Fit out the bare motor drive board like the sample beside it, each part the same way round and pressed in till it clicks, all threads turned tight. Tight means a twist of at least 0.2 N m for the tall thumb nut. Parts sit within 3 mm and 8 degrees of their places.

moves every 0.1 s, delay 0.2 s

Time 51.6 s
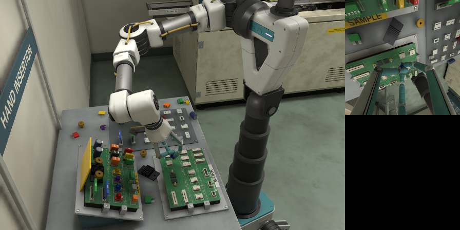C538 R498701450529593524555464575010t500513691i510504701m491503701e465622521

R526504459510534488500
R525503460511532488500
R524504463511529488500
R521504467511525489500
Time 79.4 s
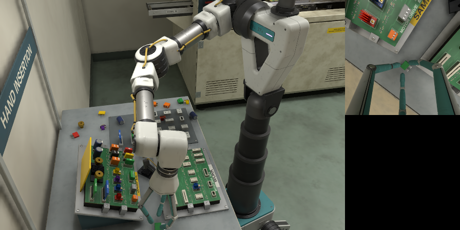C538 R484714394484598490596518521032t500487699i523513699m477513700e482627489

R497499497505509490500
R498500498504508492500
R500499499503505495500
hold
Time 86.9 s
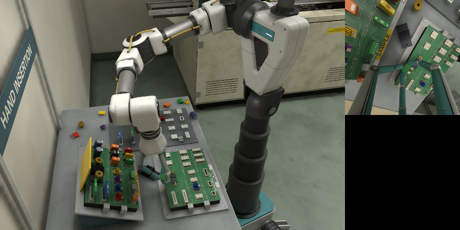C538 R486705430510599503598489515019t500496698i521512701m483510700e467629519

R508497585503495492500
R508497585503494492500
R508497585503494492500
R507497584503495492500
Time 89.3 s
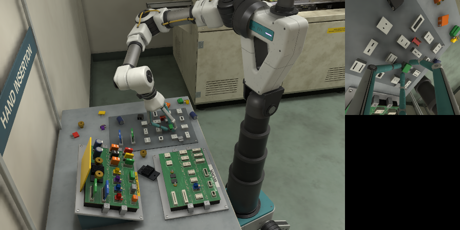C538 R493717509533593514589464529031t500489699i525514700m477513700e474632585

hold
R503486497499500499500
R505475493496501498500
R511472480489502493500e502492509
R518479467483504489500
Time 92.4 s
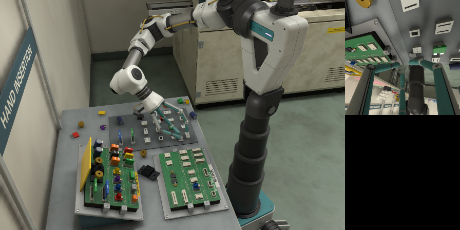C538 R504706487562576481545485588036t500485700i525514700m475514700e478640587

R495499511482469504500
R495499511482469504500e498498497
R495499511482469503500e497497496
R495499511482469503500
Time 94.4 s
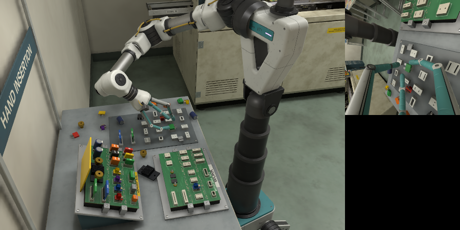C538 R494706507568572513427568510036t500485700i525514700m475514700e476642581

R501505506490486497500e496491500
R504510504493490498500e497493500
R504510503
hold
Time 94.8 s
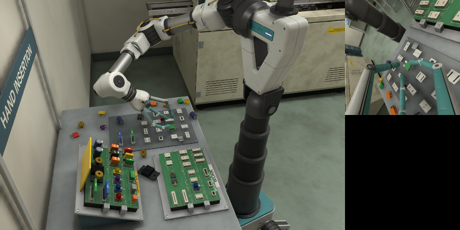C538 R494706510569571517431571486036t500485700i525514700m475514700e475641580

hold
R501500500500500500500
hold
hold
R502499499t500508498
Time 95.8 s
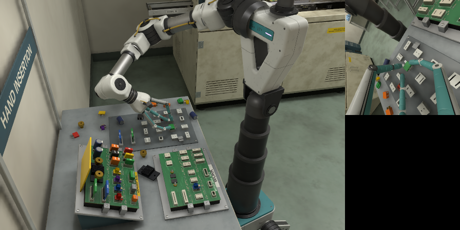C538 R494709510569571517432571482030t500493697i525514700m475514700e475640580

Rt500507497
Rt500507497
Rt500507497
Rt500507497
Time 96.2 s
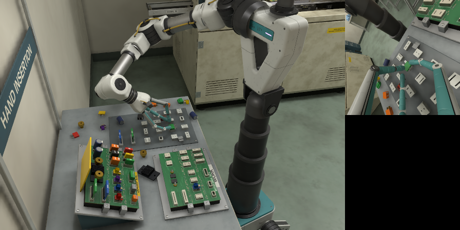C538 R494709510569571517432571482027t500503693i525514700m475514700e475640580

Rt500506497
Rt500505498
Rt500505498
Rt500504499
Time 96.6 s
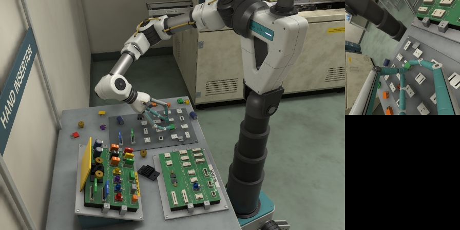C538 R494709510569571517432571482033t500512689i525514700m475514700e475640580

R502501499t500504499
R504505499500499500500t500503499
R506510499
R507513500500498500500
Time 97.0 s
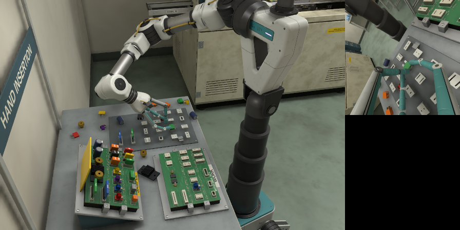C538 R494709510569571517432571482037t500517688i525514700m475514700e475640580

R507512500
R506510500
R505507500
hold
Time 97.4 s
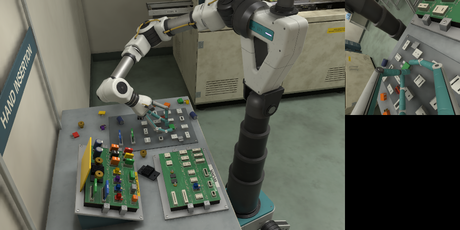C538 R496712510569570518432571481038t500519687i525514700m475514700e475642579

hold
hold
hold
Ri494497500m506497500
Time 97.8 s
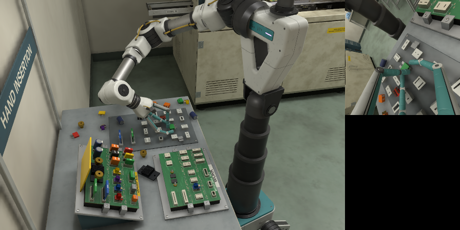C538 R497715511568570519432571481038t500519687i525514700m475514700e475643579

hold
Ri494497500m506497500
Ri495497500m505497500
Ri494497500m507496499
Ri493497500m508496499
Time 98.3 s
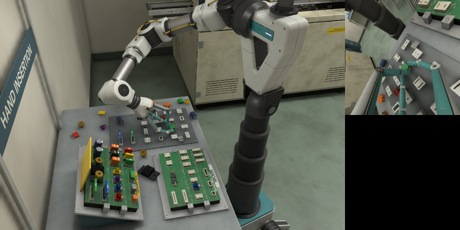C538 R497715511568570518432571481031t500519687i520511700m480511700e475643579

Ri491498499m510497498
Ri488498497m512498497
Ri487500497m513500497
Ri486501497m513501497
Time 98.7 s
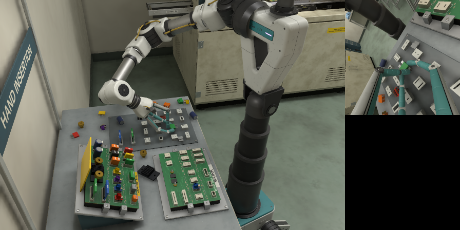C538 R497715511568570518432571481028t500519687i520509701m482508700e475643579

hold
hold
R501495499
R501491500
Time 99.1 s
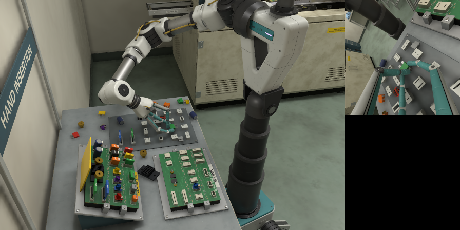C538 R497715511568570518432571481029t500519687i519511701m482510701e475643579

R501488500
R502487500
hold
R501494499
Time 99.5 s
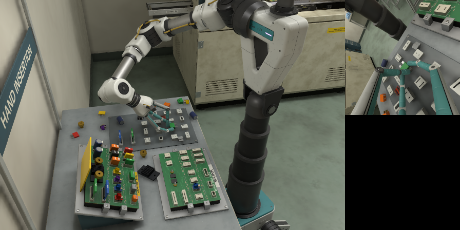C538 R497713511568571518432571481029t500519687i519512701m482510701e475642579

hold
hold
hold
hold
hold
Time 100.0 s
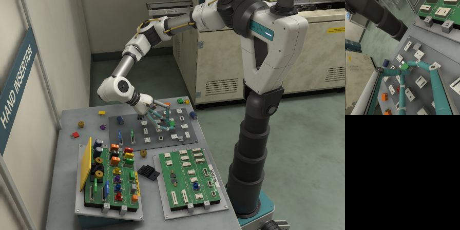C538 R497711511568571518432571481029t500519687i519512701m482510701e475641580

hold
R504492497496498501500
R506486492491496502500
R510484486484493504500
R513488480477490505500
R516491477473487507500
R516493475471486508500
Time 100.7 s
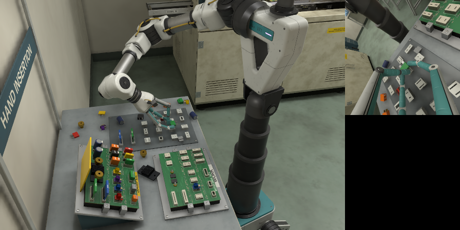C538 R498708509567573515432568473029t500519687i519512701m482510701e475640581

R517493474470485509500
R517494474470485510500
R517494474471484511500
R517494474472484512500
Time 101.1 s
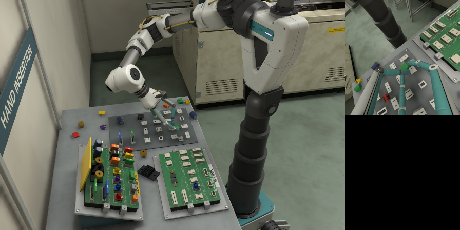C538 R502706500559581501433550445029t500519687i519512701m482510701e477640586

R518494474472483513500
R517494474473483514500
R518494474473483515500
R517494474474484516500
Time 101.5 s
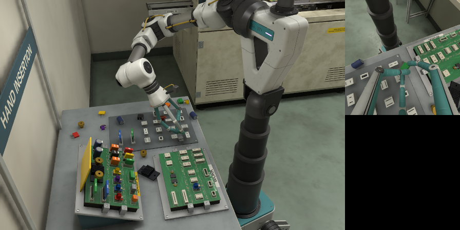C538 R506705491550585484441520422029t500519687i519512701m482510701e480640590

R515495479479487514500
R511496484484490511500
R509497487488492508500
R509498488490493507500e496485504
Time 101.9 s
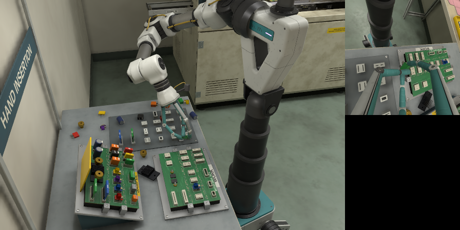C538 R511704482540586468456488411029t500519687i519512701m482510701e482641593

R508498488490494507500e485463502
R509497488491494507500e475444496
R507497490492495507500e473436491
R505498494494496506500e477439490
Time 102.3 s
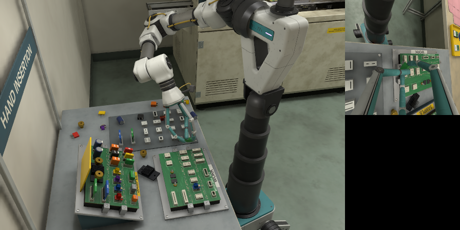C538 R513703477536584460465473410029t500519687i519512701m482510701e481638594

R503499497496498504500e485454492
R502500500498499503500e491467495
hold
hold
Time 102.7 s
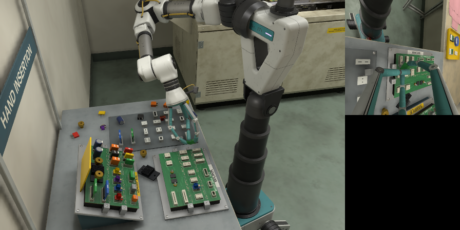C538 R515703474532583455472463411029t500519687i519512701m482510701e473619590

hold
hold
hold
R504493496497497503500
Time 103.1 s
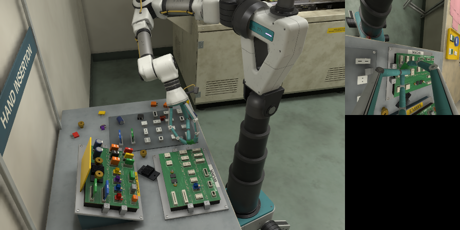C538 R514703475531584455473462411029t500519687i519512701m482510701e472615589

R506489491493495507500
R511490484487491512500
R514495479483488517500e499502497
R517499476481486520500
R517501475481485522500
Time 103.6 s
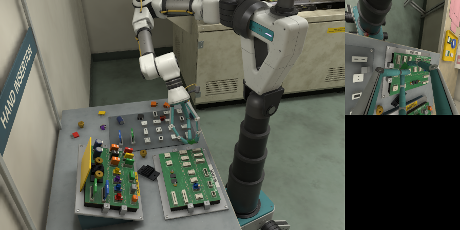C538 R515701472529582451479455413029t500519687i519512701m482510701e472614589

R516502477482487521500
R515503479484489519500
R511510485489492514500e499515493
R507517490493495509500e498510491
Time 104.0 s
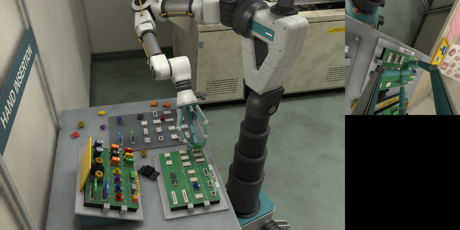C538 R520701464520576438504436423029t500519687i519512701m482510701e470617585

R504515494e497503494
R503510497
hold
hold
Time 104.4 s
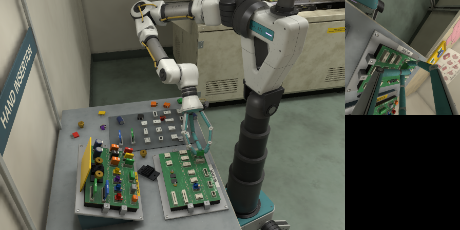C538 R522704460515571432518430431029t500519687i519512701m482510701e470622582

hold
hold
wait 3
R501500500501499494500e495482498
R500500499502499488500e489466487
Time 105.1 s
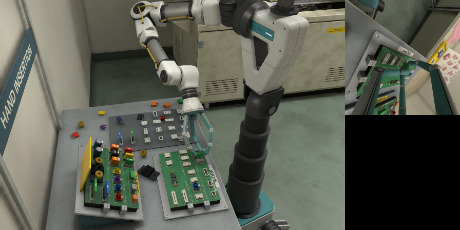C538 R522706459515571431518430431029t500519687i519512701m482510701e469623581

R499500499503499484500e483448472
R497500498503500483500e480434456
R495501499502501488500
R495502499e490461472
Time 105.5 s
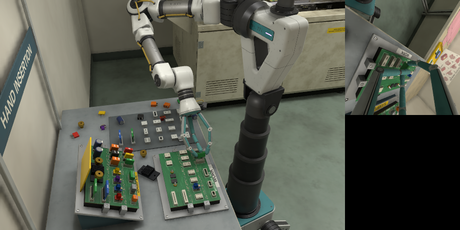C538 R523706460525570433510429430029t500519687i519512701m482510701e467615577

R498503500e494478483
Re497487488
R501501499
R500500499
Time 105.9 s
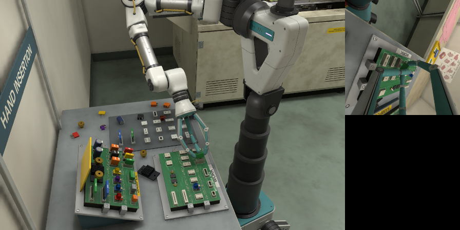C538 R521706460530569434504430429029t500519687i519512701m482510701e463602567

hold
hold
R501500499
R502500499e499493495
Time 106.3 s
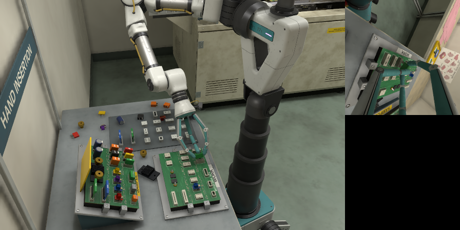C538 R521707459530569434504430429029t500519687i519512701m482510701e463600565

R504501500499500504500
R506502500499500508500
R507502501498500511500
R506502501498500513500
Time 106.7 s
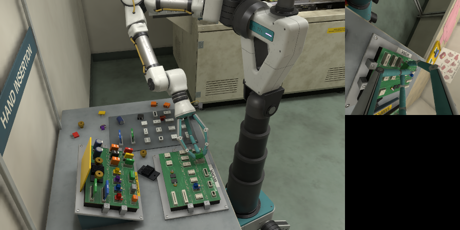C538 R521707459529569434505430429029t500519687i519512701m482510701e462600565

R506502501498500514500
R506502500498500514500
R504503500
R502503499499501504500
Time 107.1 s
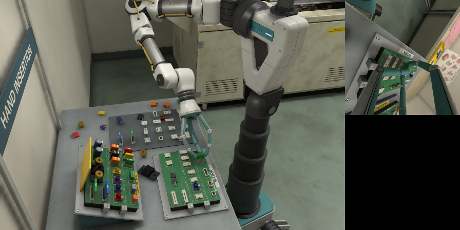C538 R522708460521570432514429431030t500519687i519513701m482512701e465613574

Ri488496497
hold
Rm511497497
Ri487495496
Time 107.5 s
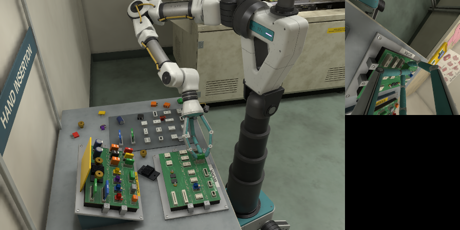C538 R522708460515571431519429432031t500520687i519514701m481513701e467619577

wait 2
Ri507504500m494504500
Rt500499501
Rt500498501i508504501m494504500
Rt500497502i503502501m497501500
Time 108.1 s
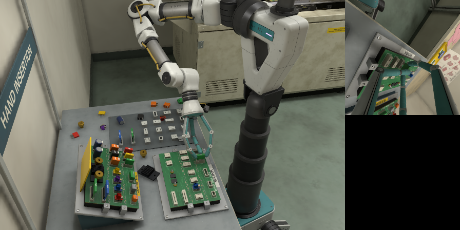C538 R522709460515571431519429432035t500520686i521515701m479514700e467619577

Rt500495503i499499500m501499500
Rt500494503i497498500
Rt500493504i497498500
Rt500492504i498499500m501499500
Rt500492505
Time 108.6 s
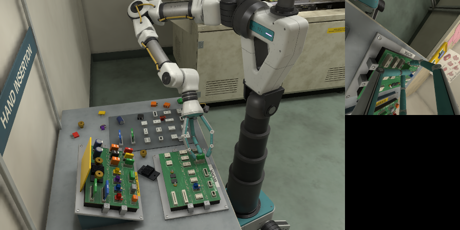C538 R522709460515571431519429432040t500520686i524517702m476516701e467619577

Rt500492505
hold
Rt500493504
Rt500494504
hold
R501503499t500495503
